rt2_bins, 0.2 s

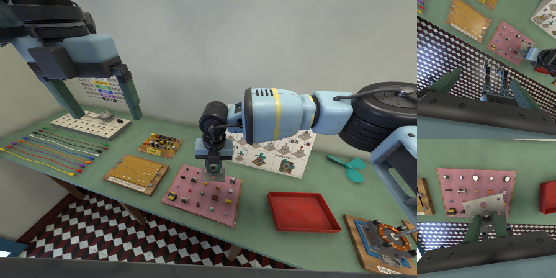R 443 -5 200, 0 -1 -100, -1 -100 1, 27. L 377 212 463, 0 0 -100, 0 -100 0, 110. Base. Head 2 42. Camera 145 3 607, 74 3 -67, 3 -100 0

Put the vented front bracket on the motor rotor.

0 128 128 128 128 128 128 206 128 128 128 128 128 128 0 107 105 124 128 128
